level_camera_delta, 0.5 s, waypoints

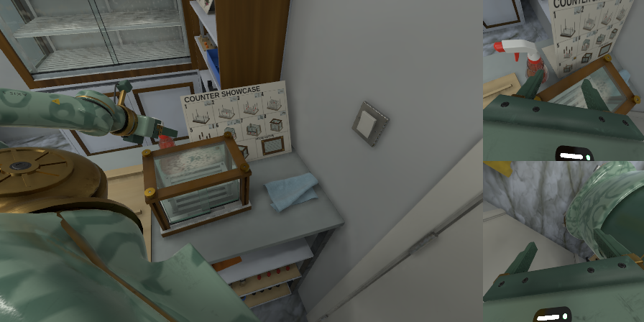R 158 876 -283, 1 100 1, -91 1 42, 110. L -233 387 513, 32 69 65, 92 -8 -37, 74. Base. Camera 1517, 0 71 71, 100 0 0

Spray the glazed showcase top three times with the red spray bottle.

R500500500 L433504530497448492500 B500500500
